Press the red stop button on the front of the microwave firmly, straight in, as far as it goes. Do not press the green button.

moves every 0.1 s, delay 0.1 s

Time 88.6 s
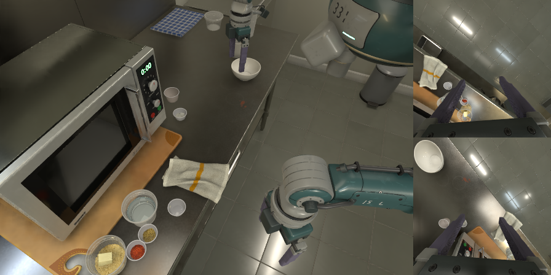C551 R530639447500600500531500405080e563579492 L538637296500600500531500405080e594577298

hold
R500502500 L500502500
R500505500e500505500 L500506500e500505500
R500511500e500512500 L500511500e500512500
R500517500e500518500 L500517500e500518500
R500522500e500521500 L500522500e500521500
R500527500e501524500 L500527500e500524501
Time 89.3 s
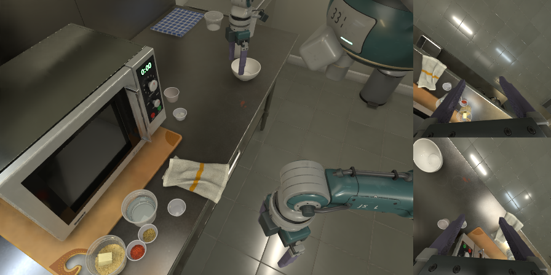C551 R530643447500600500531500405080e563583492 L538641296500600500531500405080e594581298

R500527500e501524500 L500527500e500525501
R500525500e500523500 L500524500e500523500
R500523500e500523500 L500522500e500522499
R500522500e500523500 L500522500e500523499
R500522500e500523500 L500523500e500524500
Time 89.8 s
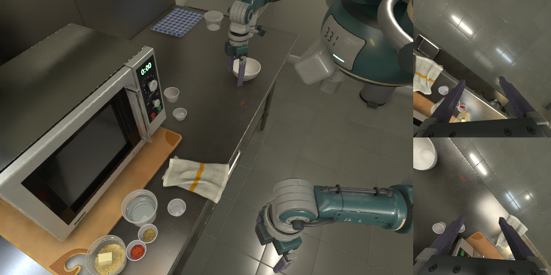C551 R530654447500600500531500405080e563595491 L538652296500600500531500405080e594592298

R500523500e500523500 L500524500e500524500
R500524500e500524500 L500524500e500524500
R500524500e500524500 L500524500e500524500
R500524500e500524500 L500523500e500523500
R500524500e500524500 L500524500e500523500
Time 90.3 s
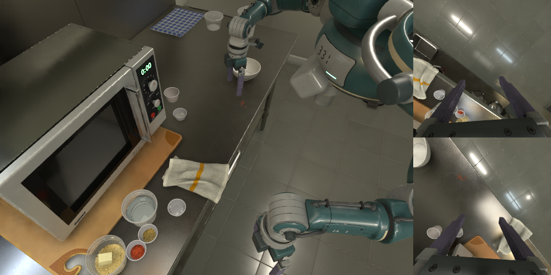C551 R530667447500600500531500405080e563606491 L538665296500600500531500405080e594604298

R500523500e500524500 L500523500e500523500
R500523500e500523500 L500524500e500524500
R500522500e500523500 L500522500e500523500
R500523500e500523500 L500523500e500523500
R500523500e500523500 L500522500e500523500
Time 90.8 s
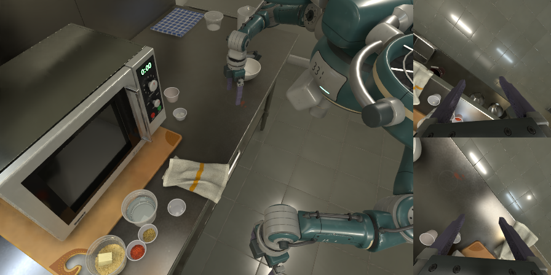C551 R530678447500600500531500405080e563618491 L538677296500600500531500405080e594615298

R500523500e500523500 L500522500e500523500
R500520500e500522500 L500520500e500522500
R500516500e499520501 L500517500e500520499
R500511500e499514501 L500511500e500514499
hold
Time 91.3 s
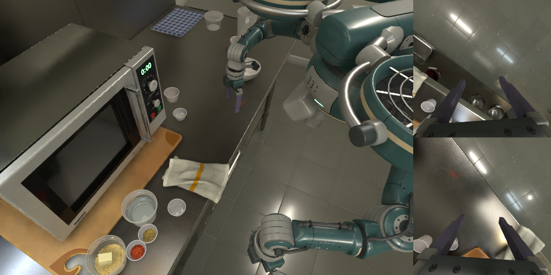C551 R530688447500600500531500405080e563629491 L538687296500600500531500405080e594626298

L500501500
hold
hold
hold
R490502496504499506460
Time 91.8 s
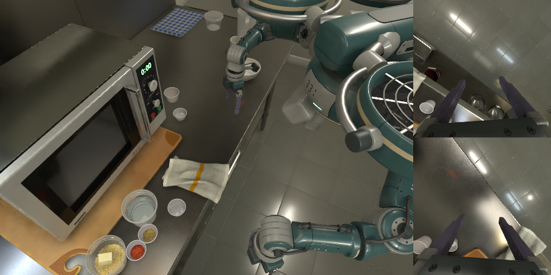C551 R530690447500600500531500405080e563631492 L538688296500600500531500405080e594628298

R478502492508497511460
R466502486510496516460
R460502485511496517500
R457502483512496518460
R457501484512497518460
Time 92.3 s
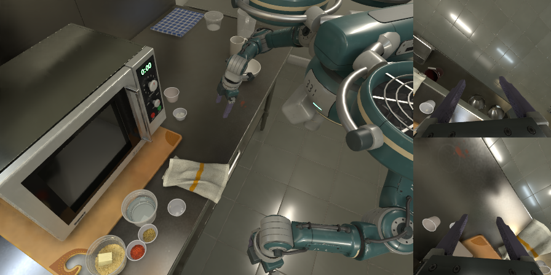C551 R517691442479597514534520408063e558639483 L538688296500600500531500405080e594628298

R457501484512496518460
R456500484512496519460
R456500484512496518460
R456500485512496518500
R456500486512496518500
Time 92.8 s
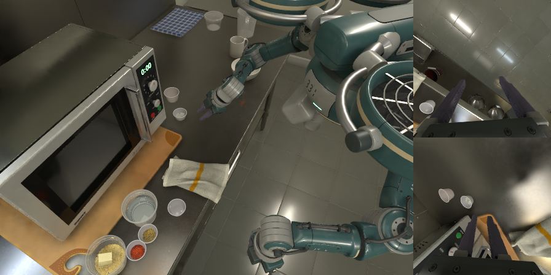C551 R495691434451582530529548417018e550646467 L538688296500600500531500405080e594628298

R456500487512495518500
R456499488512495518500
R456499490512495518500
R457499493511495518500
R461499497511496518500
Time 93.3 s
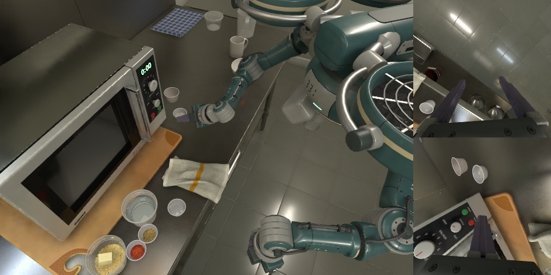C551 R476690428429559540518569430000e545647453 L538688296500600500531500405080e594628298

R468499501510496515500
R476500503508497512500
R485500504504498507500
hold
R499501501500499500500
